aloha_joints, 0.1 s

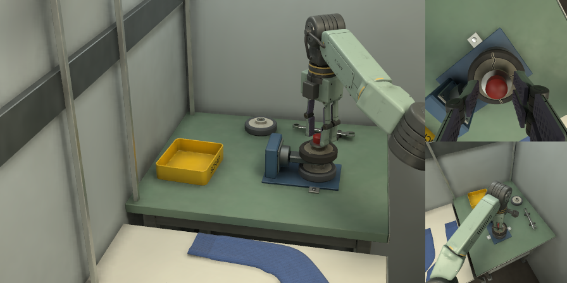R joints -39 105 73 101 71 103 67, 684 -113 118, 0 0 -100, -73 68 0, 44. Torso joints 605. Camera 726 1209 766, 14 -88 -45, -99 -14 -3
[-0.686, 1.838, 1.267, 1.762, 1.240, 1.805, 1.165, 0.37, 0.605]

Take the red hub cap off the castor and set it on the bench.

[-0.688, 1.833, 1.273, 1.769, 1.245, 1.800, 1.162, 0.37, 0.605]
